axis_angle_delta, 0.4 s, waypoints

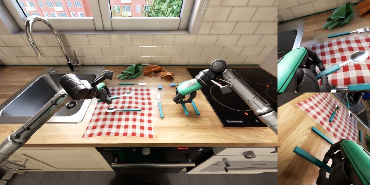R 475 -220 177, 0 -3 -100, 0 100 -3, 3, tips 18 33 106, 19 58 108, 7 45 62, -10 43 56, -22 42 51. L 472 139 207, 7 -35 -94, -95 -30 4, 3, tips 18 -33 106, 19 -59 108, 6 -44 65, -10 -42 57, -21 -41 52. Base. Head 0 39. Camera 120 0 590, 73 0 -69, 0 -100 0

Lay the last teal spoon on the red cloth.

right position: 0.0 0.0 0.0; gripper: 0.0; thumb: 0.1 0.6 -0.2; index: 0.1 -0.9 -0.5; middle: 0.0 -0.1 0.1; ring: 0.0 0.0 0.0; little: 0.1 -0.1 0.1
left position: -3.6 -2.1 -1.9; rotation: -0.02 0.02 -1.00 13.8; gripper: 0.0; thumb: 0.0 -0.1 -0.1; index: 0.1 0.4 -0.2; middle: 0.0 0.0 0.0; ring: 0.0 0.0 0.1; little: 0.0 0.0 0.0
head: 0.1 0.1
